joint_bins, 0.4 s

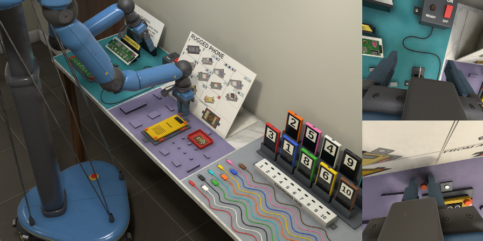R joints -19 18 67 0 -85 -7, 518 -63 814, 0 0 -100, 45 -89 0, 22. L joints 9 -14 130 0 -96 18, 402 269 967, 34 6 -94, 45 -89 11, 94. Torso joints 768. Base. Camera 189 -1775 2235, 14 75 -65, 98 -18 0

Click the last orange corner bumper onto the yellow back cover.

128 128 128 128 128 128 1 128 128 128 128 128 128 255 128 128 128 128
